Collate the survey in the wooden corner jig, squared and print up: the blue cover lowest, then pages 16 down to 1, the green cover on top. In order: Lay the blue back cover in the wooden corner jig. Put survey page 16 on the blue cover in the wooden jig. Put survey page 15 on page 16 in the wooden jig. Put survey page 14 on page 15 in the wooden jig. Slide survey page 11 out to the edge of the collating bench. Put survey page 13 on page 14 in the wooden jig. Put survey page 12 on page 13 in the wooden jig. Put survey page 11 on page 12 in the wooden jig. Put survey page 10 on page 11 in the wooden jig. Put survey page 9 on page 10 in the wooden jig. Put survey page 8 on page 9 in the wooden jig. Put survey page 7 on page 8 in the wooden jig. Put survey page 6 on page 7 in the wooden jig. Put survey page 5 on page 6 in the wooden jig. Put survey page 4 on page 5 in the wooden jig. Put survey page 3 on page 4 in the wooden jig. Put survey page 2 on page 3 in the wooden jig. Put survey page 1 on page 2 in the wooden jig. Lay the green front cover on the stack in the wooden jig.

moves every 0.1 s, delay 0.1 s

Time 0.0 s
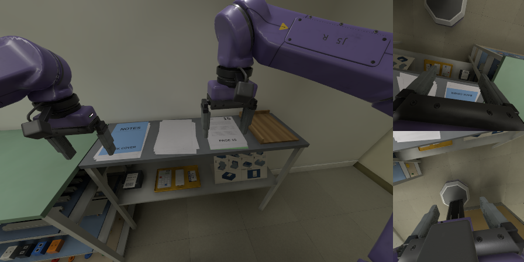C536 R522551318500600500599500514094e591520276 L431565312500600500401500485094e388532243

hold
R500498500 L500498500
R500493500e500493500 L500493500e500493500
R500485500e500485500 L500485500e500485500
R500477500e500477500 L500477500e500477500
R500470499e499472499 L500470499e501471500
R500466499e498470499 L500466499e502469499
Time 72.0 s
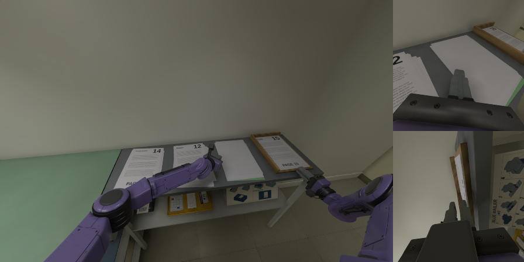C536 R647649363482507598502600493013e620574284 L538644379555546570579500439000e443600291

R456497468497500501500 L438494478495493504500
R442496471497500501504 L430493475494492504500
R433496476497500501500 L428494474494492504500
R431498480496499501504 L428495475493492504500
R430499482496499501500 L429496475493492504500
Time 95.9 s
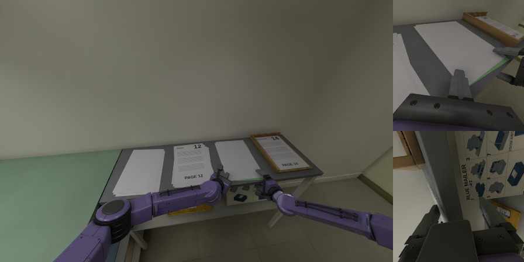C536 R593667362488545588506589455092e632584263 L547654358553546571580500440000e442609288

R517502505
R513502504
L500507500
R503499502 L500499500
R500495501 L499491504
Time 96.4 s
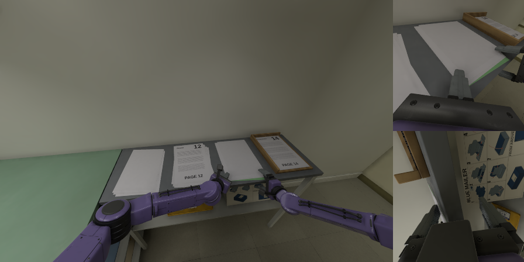C536 R597667363487545588506589455091e632584261 L546654358553546571580500440000e442609288

R488495501 L499488521
R475495500 L497487540
R464498499 L496492555500501500500
R459499498 L495497561
R458500499 L496500554
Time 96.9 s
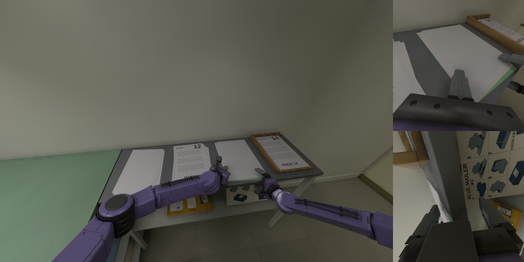C536 R590666362488546588506589455091e632584262 L546651369553547570580500440000e445605289

R458500499 L496501542
R457500499e491509519 L497502525
R458500498e490509520 L498503513
R469502498 L499504505
R482503499 L500504502
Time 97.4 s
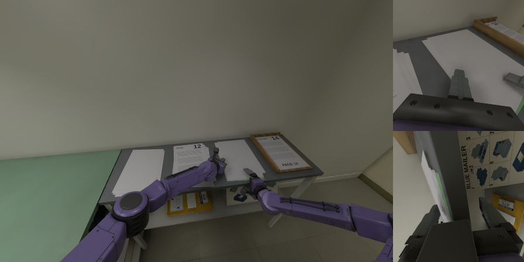C536 R574666362488546588506589455091e628586269 L545652382554547570579500439000e457601289

R493506500 L500508501501500500500
R498507500 L500512500
L499511500
R501503498 L499508499
R506503491
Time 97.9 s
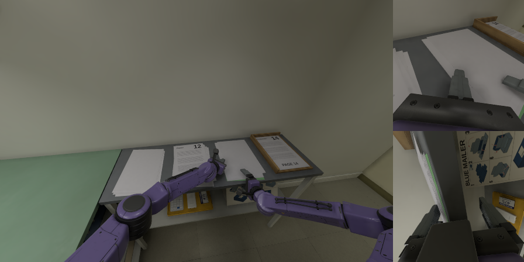C536 R571667362488545588506589455091e627588273 L545654383554546571579501439000e459602288

R513503482
R520503472
R525504466
R527504463
R527505463
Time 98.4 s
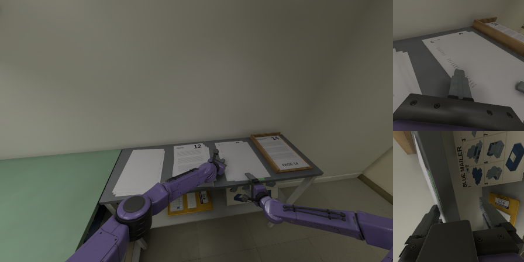C536 R576667354488545588506589456092e630586267 L545654383554545571579501439000e459603288

R523504469
R517504478
hold
R505501496500500500500 L499507500
R505494502506499501500 L499499500
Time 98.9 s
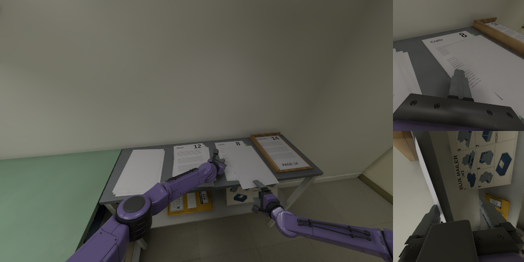C536 R583667344488545589506589456091e634583257 L545654383554545571579501439000e459603288

R508484507512497502494 L498490500
R511477509517495503500 L493482497
R512474508520494504465 L486476494
R512476507521494504500 L480474491
R510480506520494504500 L478476490
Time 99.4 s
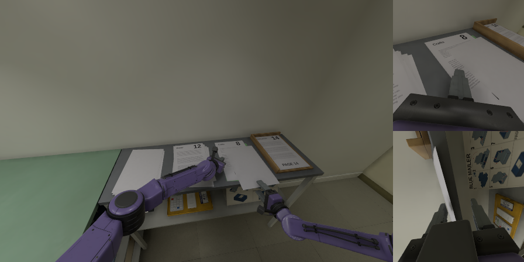C536 R587661346482528594505596472050e634582253 L542649381554546571579501439000e453600289

R507487505515495503500 L484482493
L491490496
hold
R500499500501500501460
R500500500501500500460
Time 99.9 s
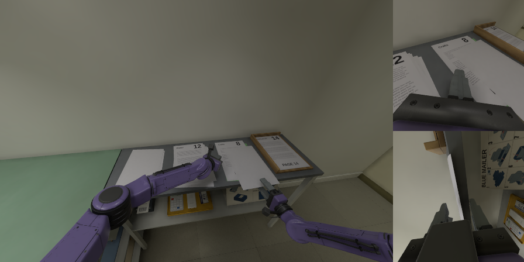C536 R589657347477513596503599488049e634583254 L537644379554546571579500439000e443597292

R500500500500500500465
hold
hold
hold
R500479502501500500500
R499458505
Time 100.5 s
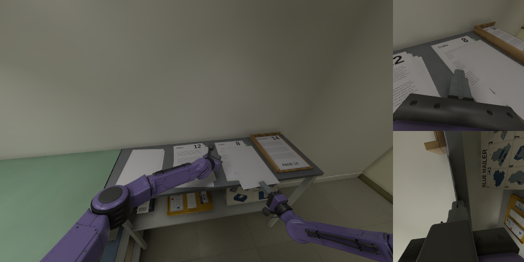C536 R589657347477512596503599488002e634583254 L537643379554546570579500439000e443597292

R498439509502500500500e507482463
R498433511e505483463
R497431515e503485468
R497432519e501488474 Le500500500
R496434524
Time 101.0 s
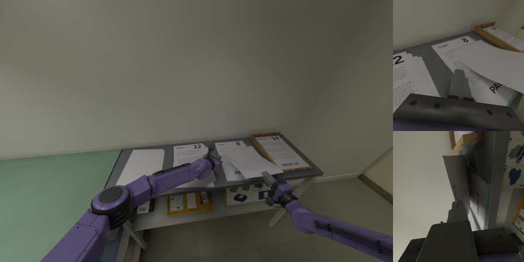C536 R589637351477511597503599489002e636578243 L537644379554546570579500439000e443597292

R495436528
R495437532499500500500
R494439535
R493440538
R493443538
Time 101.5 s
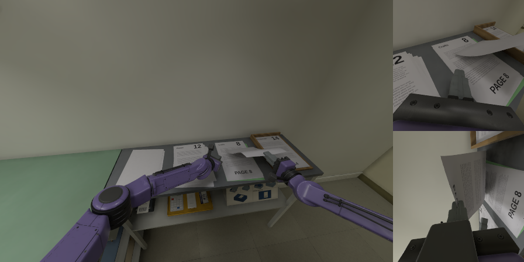C536 R587612362478512597503599489002e636575239 L537644379554546570579500439000e443597292

R494452533
R496464525
R497478515
hold
hold
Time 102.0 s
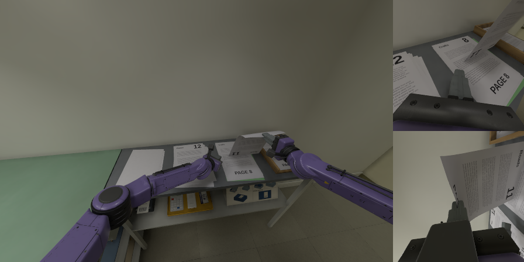C536 R586595374477512597503599488002e635574247 L537644379554546570579500439000e443597291

hold
hold
hold
hold
hold
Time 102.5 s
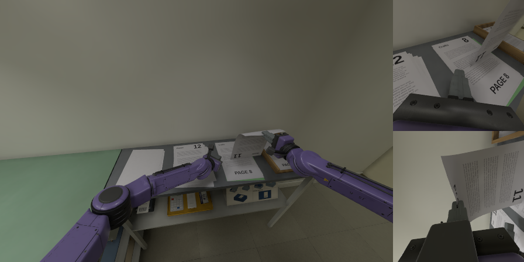C536 R585594375477512597503599488002e635574247 L537644379554546570579500439000e443597292

hold
hold
hold
hold
R498486515
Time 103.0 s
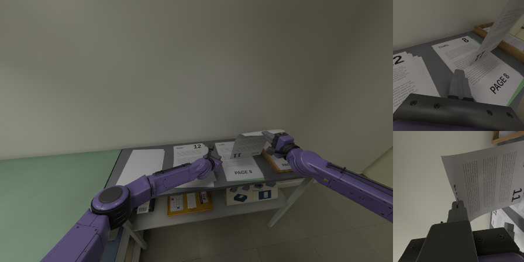C536 R585594375477512597503599488002e635574247 L537644379554546570579500439000e443597292

R496475530
R493479544
R493494546
R496516523
R501531493500500500500
